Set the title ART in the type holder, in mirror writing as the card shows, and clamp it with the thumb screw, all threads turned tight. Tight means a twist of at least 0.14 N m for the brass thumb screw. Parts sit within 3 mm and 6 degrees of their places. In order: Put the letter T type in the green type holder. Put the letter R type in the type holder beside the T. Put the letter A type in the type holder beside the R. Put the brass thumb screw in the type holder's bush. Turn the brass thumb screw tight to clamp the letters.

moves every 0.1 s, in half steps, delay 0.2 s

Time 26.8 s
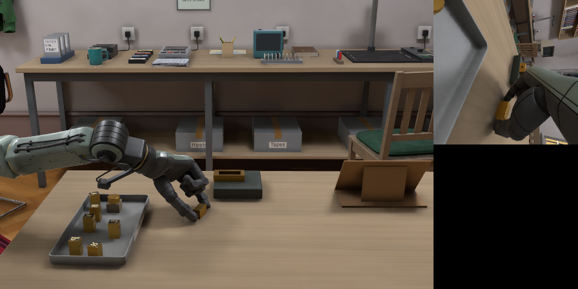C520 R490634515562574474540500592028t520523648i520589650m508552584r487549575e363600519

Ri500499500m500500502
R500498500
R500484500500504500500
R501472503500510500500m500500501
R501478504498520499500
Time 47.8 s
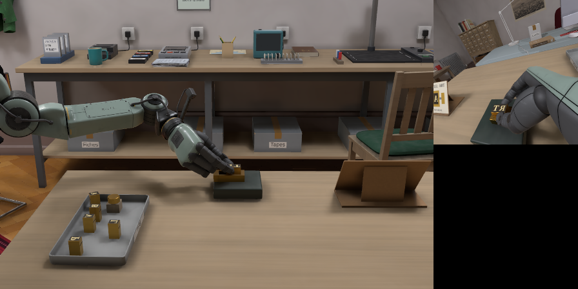C520 R507622549582556496496499400007t520538648i522573650m508554576r487552568e379589550

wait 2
Rt502509497i502491497
Rt500499500i500499500
Ri500501500
hold
Rt500499500
Ri500501500
Rt500495500i499505500m500500501r500500501
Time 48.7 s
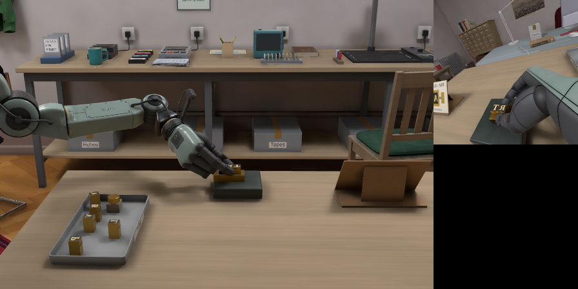C520 R507623549582557496496499400010t520536649i521576650m508554576r487552568e379589550

Rt500494500i499507499m500501504r500498505
Rm500498508r500497508
Rt499498500i499502500m500498509r500497508
Rr500499506
Ri500499500m499501504r500500504
Rm499500503
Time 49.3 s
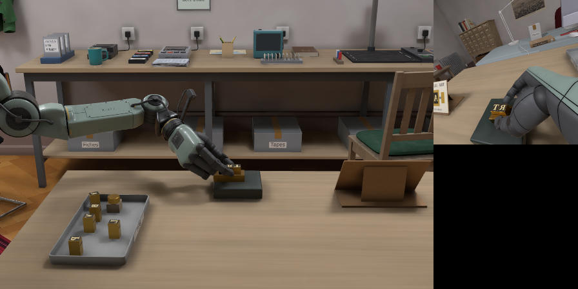C520 R507623549582557496496499400018t520531649i520583650m508553583r487549575e379589550

R500500500m500500503
R498486499m500500502
R495464496499496502500
R484458492499488504500m500500501
R466472483501480504500
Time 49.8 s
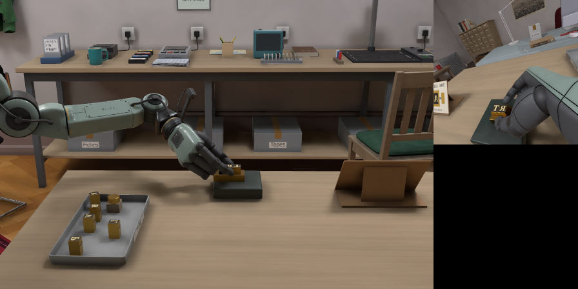C520 R507622549582557496496499400018t519530649i520582650m508552589r487549579e379589550

R453486477500476506500
R449492475500472506500
R447498477499466508500
R449504477497464508500
R453504477497464508500
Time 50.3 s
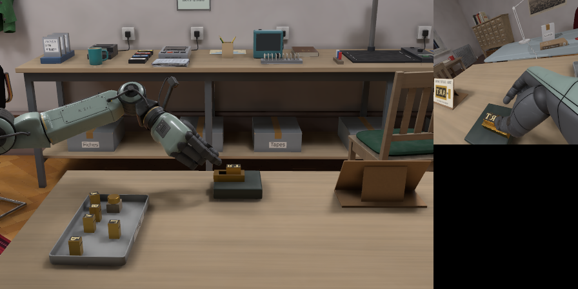C520 R497614545578561512516499401018t519530649i520582650m508552589r487549579e365599542

R455504477497464509500
R457506478495464509500
R460508481495464509500
R462506482495464509500
R462504482495464507500
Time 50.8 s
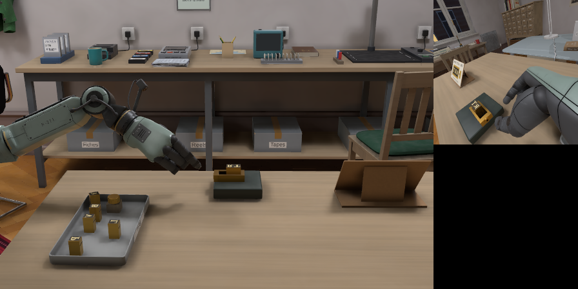C520 R482615540563569536551499414018t519530649i520582650m508552589r487549579e346606531

R462504482494464506500
R463506485493464508500
R465506485493464508500
R466506483494464506500
R463506485492464505500
